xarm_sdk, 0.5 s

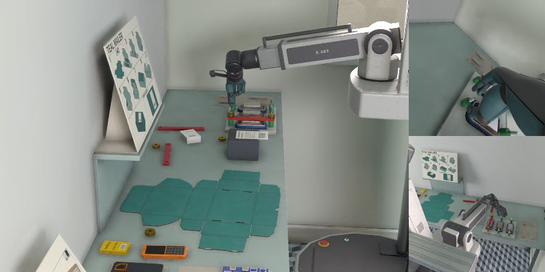R 601 -148 80, -2 0 -100, 11 -99 0, 31, tips 15 25 122, 24 70 123, 7 71 123, -9 32 78, -19 32 70. Base. Camera 229 2392 941, 17 -91 -37, -98 -19 0
arm.set_servo_cartesian([601.4, -148.2, 80.4, -179.9, 1.0, 6.6])
arm.set_gripper_position(284)
arm.move_thumb(15.0, 24.6, 122.0)
arm.move_index(24.1, 70.3, 123.2)
arm.move_middle(6.7, 70.9, 123.4)
arm.move_ring(-9.0, 31.7, 77.9)
arm.move_little(-18.6, 32.1, 70.0)
base.move(0.0, 0.0, 0.0)

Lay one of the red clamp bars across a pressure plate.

arm.set_servo_cartesian([640.8, -53.6, 116.1, -180.3, 0.6, 25.7])
arm.set_gripper_position(309)
arm.move_thumb(15.1, 22.7, 122.4)
arm.move_index(24.1, 71.6, 123.2)
arm.move_middle(6.6, 72.3, 123.1)
arm.move_ring(-9.1, 31.6, 77.4)
arm.move_little(-18.0, 32.4, 70.1)
base.move(-0.1, 0.2, 0.0)
